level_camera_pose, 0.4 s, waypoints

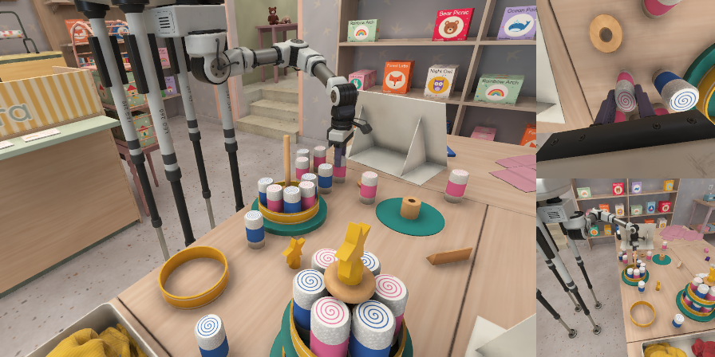R 219 432 873, 0 100 0, -53 0 -85, 32. Base. Camera 1274, -3 49 87, 100 6 0
R555608468500600500447500415032 B500500500

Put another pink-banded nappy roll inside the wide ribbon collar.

R552590467501600500434500425031
